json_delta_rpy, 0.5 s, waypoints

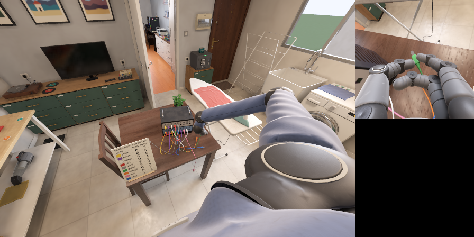R 646 -651 857, 34 -56 -76, -94 -14 -31, 0, tips 0 -11 167, 15 13 177, -15 -25 119. Base. Camera 125 -55 1738, 61 -39 -69, -54 -84 0

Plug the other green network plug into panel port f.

{"arm": {"position": {"x": 0.0, "y": 83.8, "z": 62.6}, "rotation": {"roll": 15.0, "pitch": -20.8, "yaw": 20.5}, "thumb": {"thumb_x": 0.0, "thumb_y": 9.4, "thumb_z": -4.9}, "index": {"index_x": 0.0, "index_y": -15.2, "index_z": -6.9}, "middle": {"middle_x": 0.0, "middle_y": 0.1, "middle_z": -0.1}}}
